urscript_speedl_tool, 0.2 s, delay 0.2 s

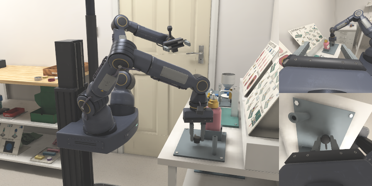R 224 475 1079, 0 100 0, -100 0 2, 31. L 212 164 1595, 18 7 -98, -96 22 -16, 110. Base. Camera 519, 0 26 97, 100 2 0

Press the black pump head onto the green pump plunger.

speedl(in_tool([-0.001, 0.000, -0.168, 0.01, 0.00, -0.72]), a=5) # right
rq_move(255) # right
speedl(in_tool([0.000, 0.000, 0.000, 0.00, 0.00, 0.00]), a=5) # left
rq_move(0) # left
set_base([0.000, 0.000, 0.00])
